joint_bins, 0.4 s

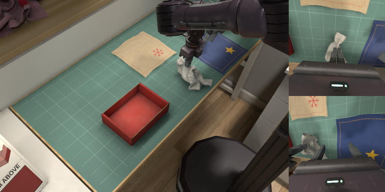R joints 35 54 -72 97 -47 -22 -68, 408 -187 104, 13 27 -96, 3 -96 -26, 78. L joints 63 6 -109 73 -61 -21 -23, 397 -20 86, 3 0 -100, 0 -100 0, 2. Torso joints 921. Base. Camera -25 783 979, 39 -47 -79, -74 -67 3

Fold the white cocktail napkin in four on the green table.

128 128 128 128 128 128 128 181 120 117 121 93 146 134 108 0 128 128 128 128
